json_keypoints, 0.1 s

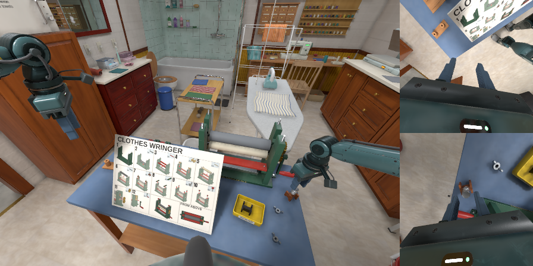R 471 -396 79, 0 0 -100, -26 97 0, 36. L 483 366 350, 0 1 -100, -89 -45 0, 48. Base. Camera 116 -1 626, 79 -1 -62, -1 -100 0
{"right": {"points": [470.9, -396.8, 198.7, 477.9, -423.3, 78.6, 463.5, -369.7, 78.7]}, "left": {"points": [484.0, 364.1, 470.4, 453.2, 350.3, 350.4, 513.8, 380.9, 350.5]}, "base": [0.0, 0.0, 0.000]}

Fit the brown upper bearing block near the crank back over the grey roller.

{"right": {"points": [472.3, -396.8, 187.7, 479.4, -423.3, 67.6, 465.0, -369.7, 67.7]}, "left": {"points": [483.9, 364.0, 470.5, 453.1, 350.3, 350.5, 513.7, 380.8, 350.6]}}
